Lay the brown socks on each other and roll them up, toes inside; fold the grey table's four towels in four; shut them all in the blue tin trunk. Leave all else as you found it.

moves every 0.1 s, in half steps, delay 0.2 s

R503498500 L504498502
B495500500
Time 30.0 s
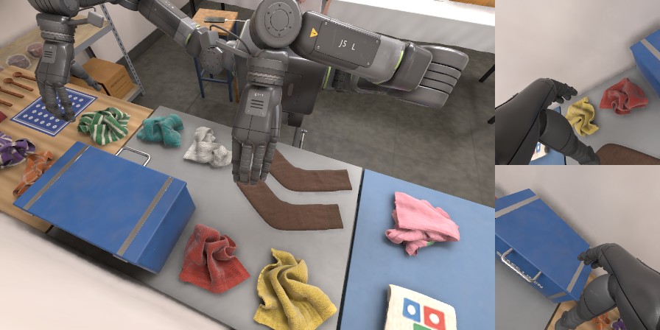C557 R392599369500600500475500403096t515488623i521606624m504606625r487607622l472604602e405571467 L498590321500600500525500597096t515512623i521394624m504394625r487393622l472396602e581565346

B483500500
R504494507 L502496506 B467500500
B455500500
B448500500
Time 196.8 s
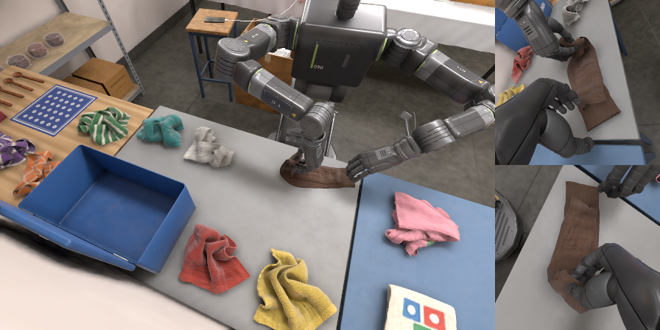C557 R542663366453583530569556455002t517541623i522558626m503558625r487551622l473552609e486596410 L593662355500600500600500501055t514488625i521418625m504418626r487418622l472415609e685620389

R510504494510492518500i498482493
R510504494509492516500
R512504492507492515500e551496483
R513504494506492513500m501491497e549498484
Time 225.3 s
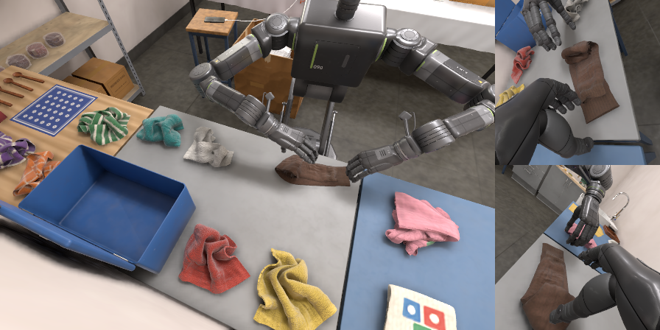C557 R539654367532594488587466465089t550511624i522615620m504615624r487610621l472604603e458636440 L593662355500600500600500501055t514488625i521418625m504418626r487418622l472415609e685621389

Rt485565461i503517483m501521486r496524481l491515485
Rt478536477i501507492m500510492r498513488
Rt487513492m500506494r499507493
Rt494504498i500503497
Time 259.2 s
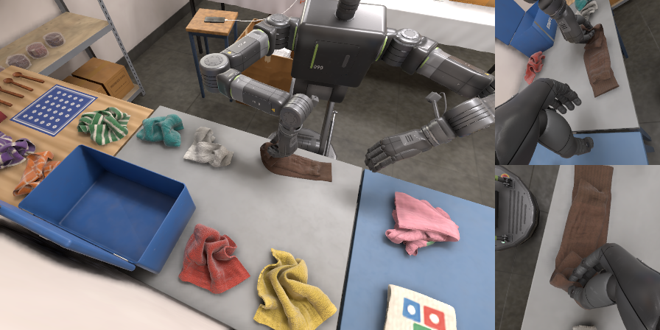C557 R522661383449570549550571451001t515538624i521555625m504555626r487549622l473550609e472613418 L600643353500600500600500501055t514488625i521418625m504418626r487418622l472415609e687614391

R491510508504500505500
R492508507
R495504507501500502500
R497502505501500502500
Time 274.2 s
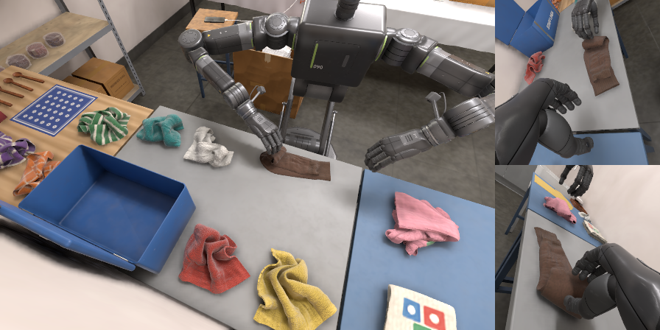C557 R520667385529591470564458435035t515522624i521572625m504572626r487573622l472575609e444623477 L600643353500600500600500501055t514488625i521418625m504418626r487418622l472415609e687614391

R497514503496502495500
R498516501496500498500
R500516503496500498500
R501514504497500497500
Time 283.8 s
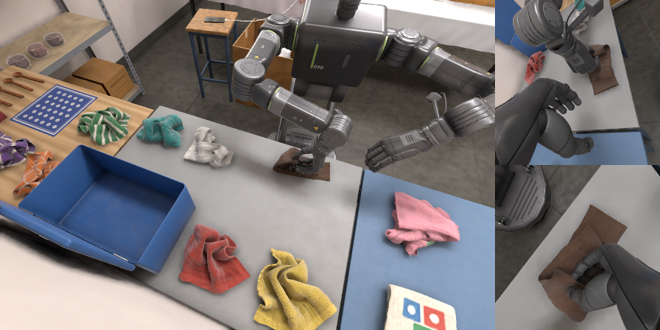C557 R542670372428564528559577477007t516537624i521558625m505559625r488554622l472555609e497608403 L600643353500600500600500501055t514488625i521418625m504418626r487418622l472415609e687614391

R497498503
hold
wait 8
R500498503499498496500
R500498503498498491500t500505499i500497500r500501500l500502500
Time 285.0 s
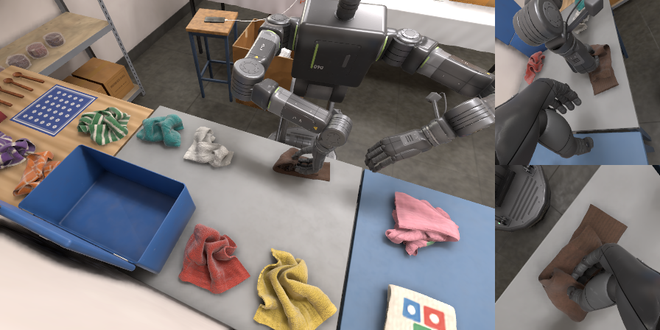C557 R542670372428564528560577477007t516537624i521558625m505559625r488554622l472555609e497608403 L600643353500600500600500501055t514488625i521418625m504418626r487418622l472415609e687614391

R501498504493498485500t499500500i499500500m500501500r500504500l500505500
R503500503491498481500t499496500i500503500m500503500r500507500l500507500
R501500504492498478500t499489500i500509500m499509500r500508499l500510500
R500498503492500478500t499489500i500510500r500509500l500509500
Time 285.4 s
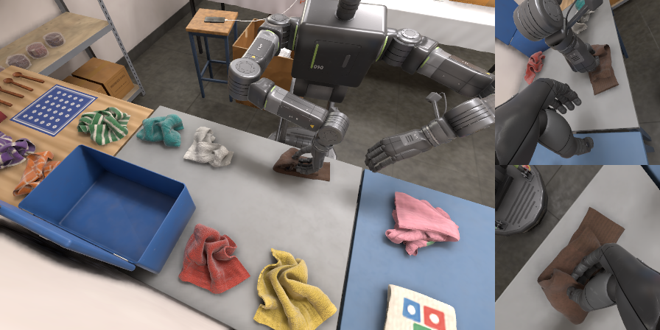C557 R543670372433570525565572476008t516536624i521559625m504560625r488557622l472559609e494609404 L600643353500600500600500501055t514488625i521418625m504418626r487418622l472415609e687614391

R500498503492500478500i500506500r500507500l501507500
R501498502492500478500t500498500i500501500
R498498501492500478500l500502500
R498498501492500478500t500498500i500503500m500503500r500504500l500504500
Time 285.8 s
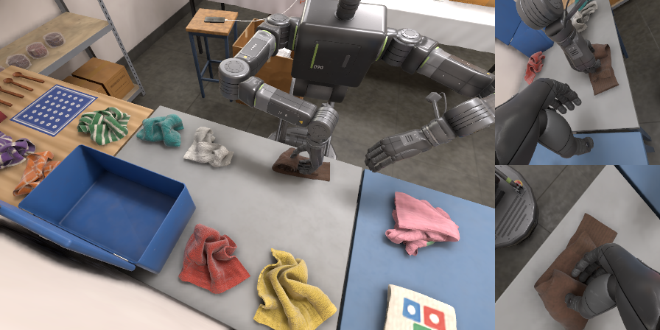C557 R544671372446582520577558472028t515525624i521568625m504568625r488567622l473569609e485611409 L600643353500600500600500501055t514488625i521418625m504418626r487418622l472415609e687614391

R498498501492500478500t500494500i500506500m500506500r500507500l500507500
R500498503492500478500e467510523
R498498501492500478500i500503500
R498498504492500478500
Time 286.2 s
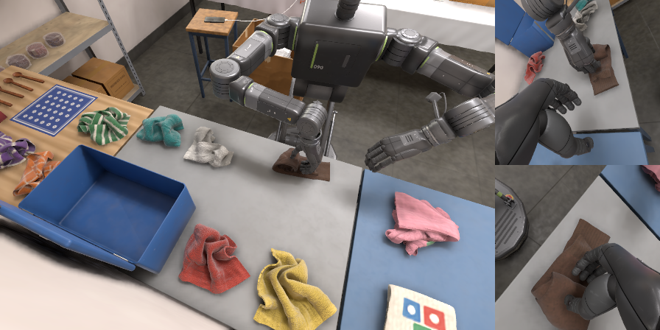C557 R544671372459590515585544469037t515521624i521573625m504573625r488574622l473576609e478614413 L600643353500600500600500501055t514488625i521418625m504418626r487418622l472415609e687614391

R498500501493500477500
R498498501492500478500
R498500501492500478500
R500498503492500478500t500497500i500503500m501503500r500503500l500503500
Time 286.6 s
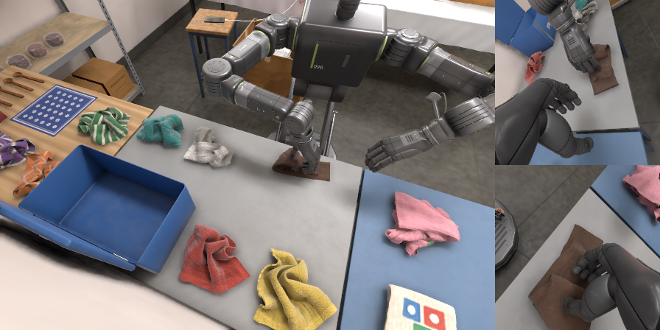C557 R545671372472595510590530468039t515519624i521574625m503574625r488575622l473577609e474617417 L600643353500600500600500501055t514488625i521418625m504418626r487418622l472415609e687614391

R498498504492500478500t500494500i500505500m501505500r500505500l500505500
R497498503492500478500
R497498503492500478500t500495500
R497496503493500477500
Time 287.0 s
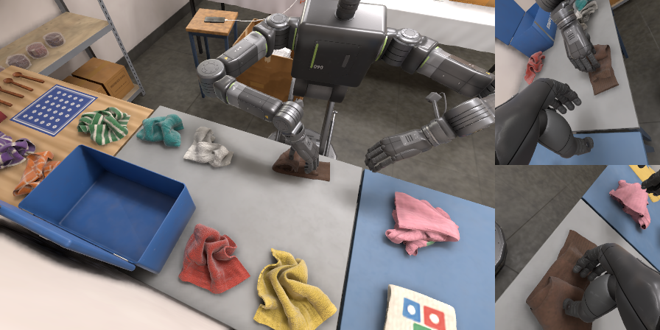C557 R545671372488599504593512466048t515515624i521578625m504578625r488579622l473581609e467622424 L600643353500600500600500501055t514488625i521418625m504418626r487418622l472415609e687614391

R497496503492500478500t500498501
R497496503492500478500
R497492503493500482500
R497488503495500488500t500501500
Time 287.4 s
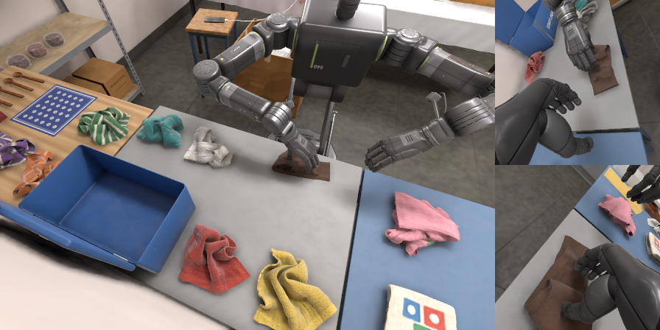C557 R545671372504600499594496466052t515512625i521579625m504579625r488579622l473581609e462627430 L600643353500600500600500501055t514488625i521418625m504418626r487418622l472415609e687614391

R497482503498500491500
R497480503498500494500t500502500
R497476503498500494500e494490505
R497476503499500496500
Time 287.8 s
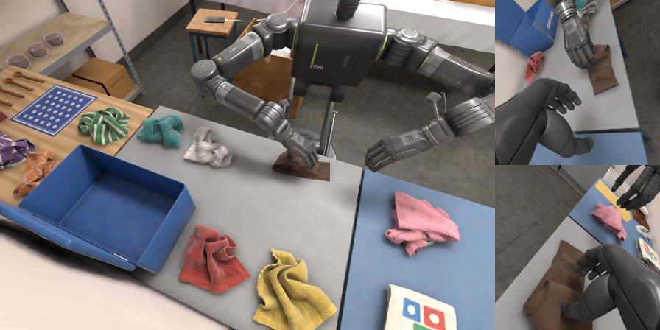C557 R545668372511599496593489466051t515513625i521579625m504579625r488579622l473581609e461628433 L600643353500600500600500501055t514488625i521418625m504418626r487418622l472415609e687614391

R497478503499500496500
R498478504499500496500
R497478503498500494500
R497478503
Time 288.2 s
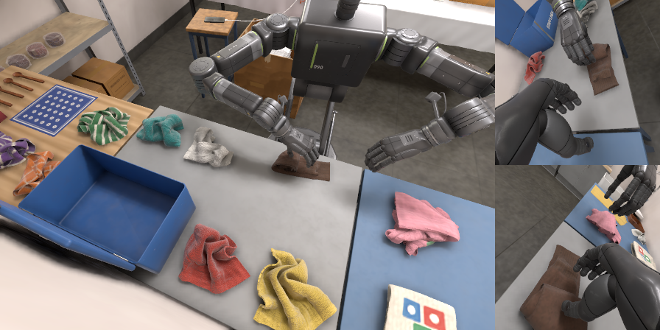C557 R545664372514599495593486466050t515514625i521579625m504579625r488579622l473581609e460626433 L600643353500600500600500501055t514488625i521418625m504418626r487418622l472415609e687614391

R497480503499500496500
R498484501
hold
hold
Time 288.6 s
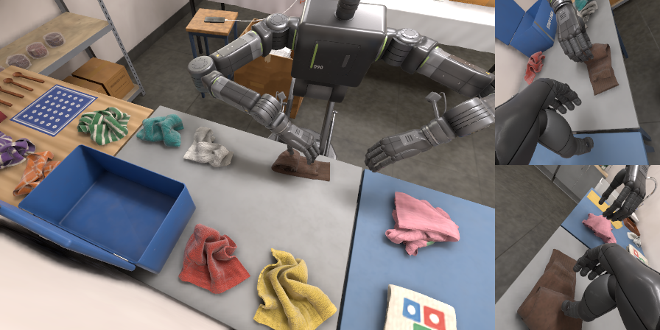C557 R544660372517598494593482467050t515514625i521579625m504579625r488579622l473581609e459625435 L600643353500600500600500501055t514488625i521418625m504418626r487418622l472415609e687614391

R500498503
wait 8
R497500503499502498500t500502499i500499500r500498500l500498500
R491502505497502497500t500507499i500497500m500499500
R484504509496502495500t500502499i500499500m499500500
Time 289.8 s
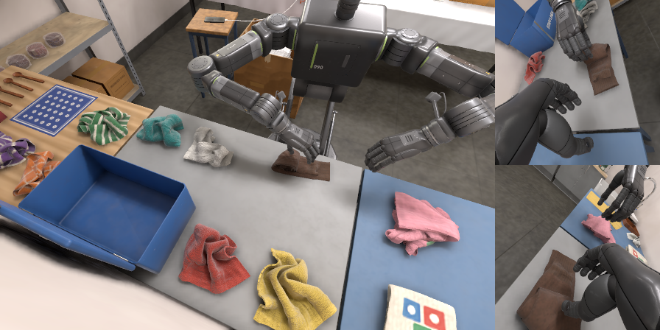C557 R544660372517598494592482466049t515515625i521578625m504579625r488579622l473581609e459625435 L600643353500600500600500501055t514488625i521418625m504418626r487418622l472415609e687614391

R478506511498504494500t500505500i500497500m500498500
R474510512496506493500t500498500i500501500
R471510512497506490500i500501500
R469512513497504490500i500501500
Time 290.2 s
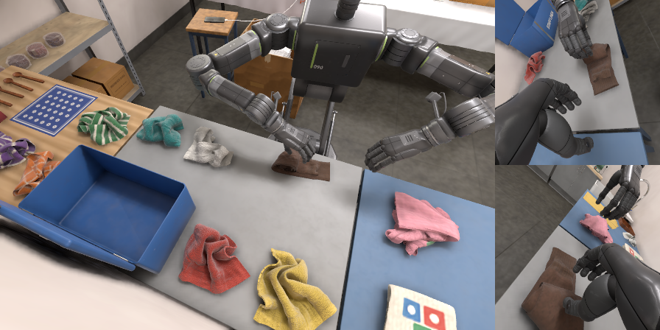C557 R541661373520598492591478464042t515519624i521576625m504578625r488578622l472580609e456627438 L600643353500600500600500501055t514488625i521418625m504418626r487418622l472415609e687614391

R469512513495504491500
R469512513496506493500
R472512514496506493500
R474510512496506493500
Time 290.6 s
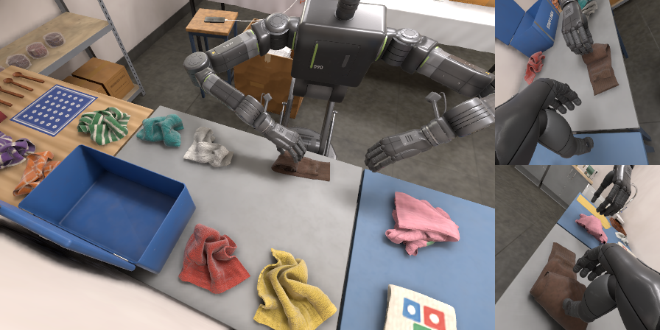C557 R535664375526596488588471462045t515517624i521577625m504577625r488578622l472580609e453630447 L600643353500600500600500501055t514488625i521418625m504418626r487418622l472415609e687614391

R474510512496504493500t500499500i500501500m500501500r500501500l500501500
R479512510496504493500
R485514507496502493500
R493514504498502494500
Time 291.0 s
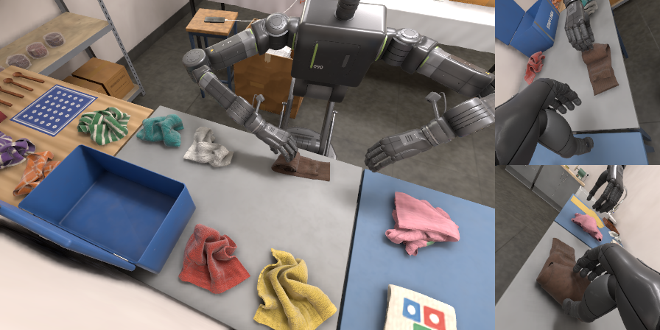C557 R530666377531594485585466460046t515516624i521578625m504577625r488578622l472580609e450631455 L600643353500600500600500501055t514488625i521418625m504418626r487418622l472415609e687614391

R497514503499500496500e500504506
R500516503e500502503
R500514503497500497500
R500514503
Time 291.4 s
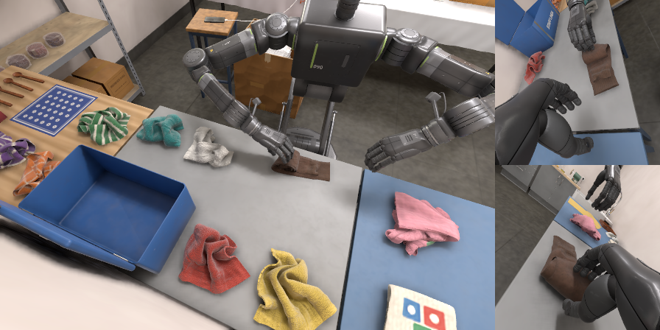C557 R528670378534592483583462460047t515516624i521578625m504578625r488578622l472580609e449633458 L600643353500600500600500501055t514488625i521418625m504418626r487418622l472415609e687614391

R498512501499500496500
R500508500
R500506500
hold
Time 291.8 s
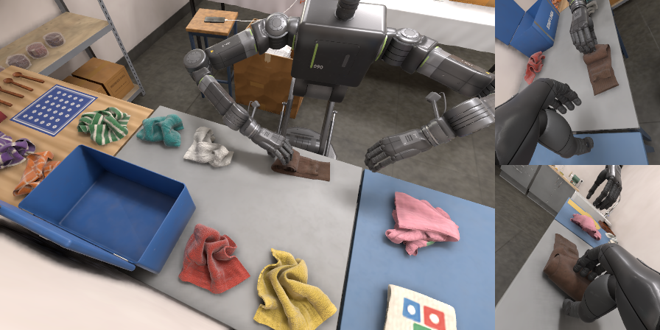C557 R528673378536591483582460460047t515516624i521578625m504578625r488578622l472580609e449634459 L600643353500600500600500501055t514488625i521418625m504418626r487418622l472415609e687614391

hold
Rm499500501
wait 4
R503498503i500499500
hold
R501498502
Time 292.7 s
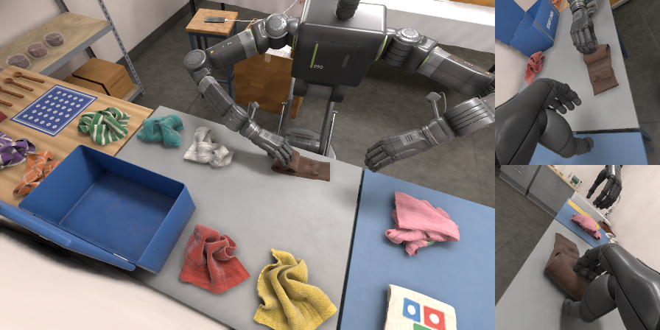C557 R528673378537591483582459460047t515516624i521578625m503578626r488578622l472580609e450635459 L600643353500600500600500501055t514488625i521418625m504418626r487418622l472415609e687614391

Rm501499499
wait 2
R503500500499500498500t500503500i500497500m500497500r500497500l500497500
R506500500497500497500i500498500m500499500r500494500l500494500
R506502500497500497500t500501500m500499500r500498500l500498500
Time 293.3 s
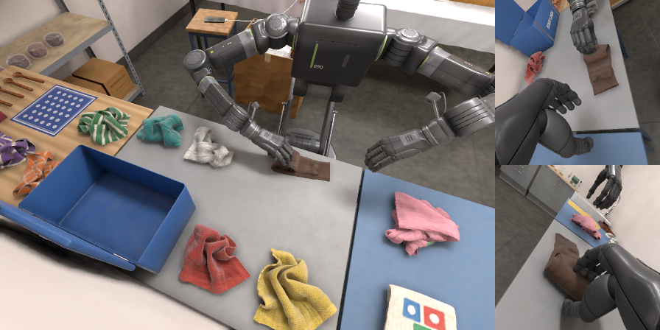C557 R529673378537591482582459460046t515516624i521577625m504577625r488578622l472580609e450635459 L600643353500600500600500501055t514488625i521418625m504418626r487418622l472415609e687614391

R506500500497500497500t500504500i500495500m500496500r500495500l500495500
R507502499499500496500r500496500
R507502499498500494500i500495500m500496500r500495500l500495500
R506502500498500494500t500503500i500495500m500496500r500495500l500496500
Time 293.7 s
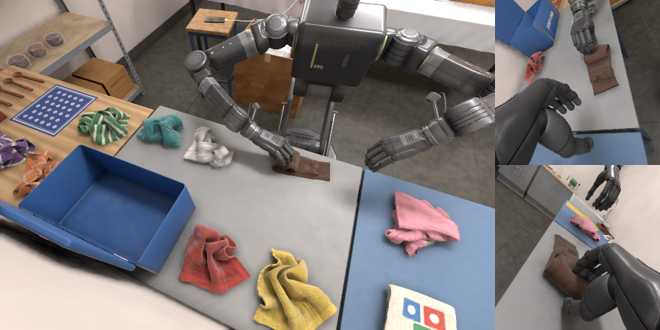C557 R530673377539590481581457461039t515520624i521573625m504574625r488573622l472574609e450636459 L600643353500600500600500501055t514488625i521418625m504418626r487418622l472415609e687614391

R506502500498500494500t500505500i500495500m500496500r500495500l500495500
R506502500496500493500t500503501i500495500m500496501r500495500l500495500
R506504500496500493500t500505501i500495500m500496501r500495500l500495500
R506504500495500491500i500495500m500495500r500496500l500496500
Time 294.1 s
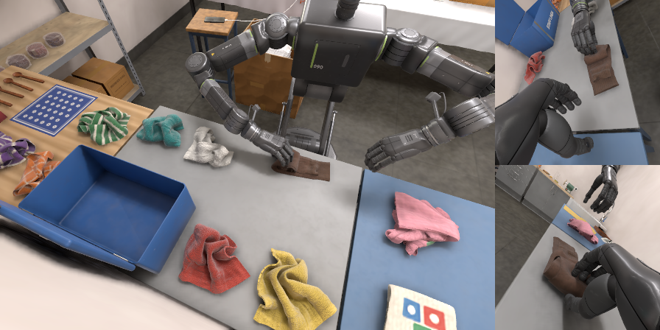C557 R531674377543588480579453461028t515525624i521567625m504569625r488566622l472568609e450638460 L600643353500600500600500501055t514488625i521418625m504418626r487418622l472415609e687614391

R506504500494500490500t500505500i500494500m500494500r500495500l500495500
R506506500494500487500t500505500i500494500m500494500
R504506499493500485500t500505500m500494500
Rt500503499i500496499m500498499r500496500l501496500
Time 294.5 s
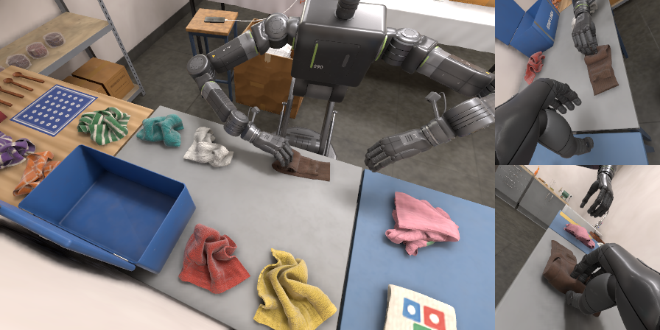C557 R532674377549583476575445463017t515531625i521562626m504563626r488560622l472562609e452642461 L600643353500600500600500501055t514488625i521418625m504418626r487418622l472415609e687614391

R503504500498500494500t500507498i500493498m500497499r500494500l501494500
Rt500509497i500492497m500496498r500494500
R501502502500500500500i500493498l500497500
hold
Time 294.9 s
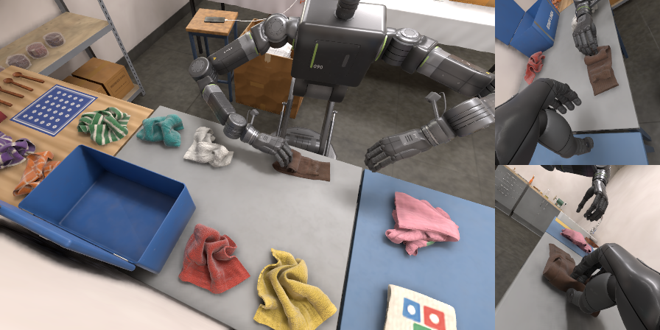C557 R533675376554580474572440465011t515534624i521559626m504561625r487556622l473557609e452645463 L600643353500600500600500501055t514488625i521418625m504418626r487418622l472415609e687614391

hold
Rm500498500
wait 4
R501498502501500504500
R503494500504500507500
R507490499506498513500
R510486497509496519500e493462467
